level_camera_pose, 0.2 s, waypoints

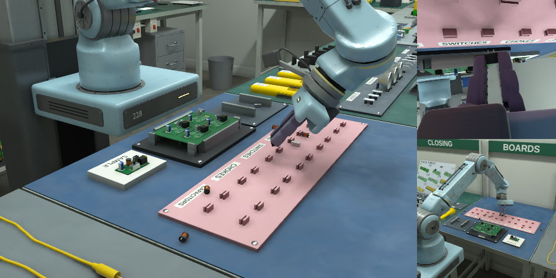R 116 273 680, -61 79 7, -12 -1 -99, 12. Base. Camera 319, 0 38 92, 100 0 0
R529568420439579507488499401012 B500500500

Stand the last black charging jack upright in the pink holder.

R529569420431568526465500406000
